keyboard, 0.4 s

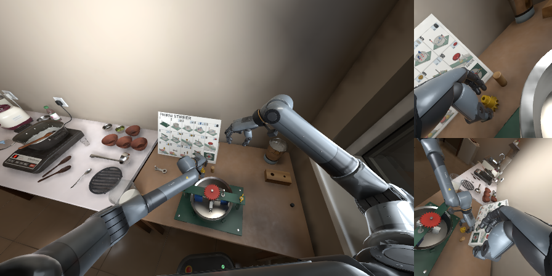R 132 447 410, -1 100 1, -94 -1 35, 44, tips 17 17 124, 26 77 125, 6 77 124, -13 40 67. L -33 752 463, 3 100 5, -46 6 -89, 44, tips 17 -16 124, 26 -77 125, 6 -77 125, -13 -40 67. Base. Head -4 46. Camera 799, 0 72 69, 100 0 0

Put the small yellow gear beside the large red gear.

L> f13 x1
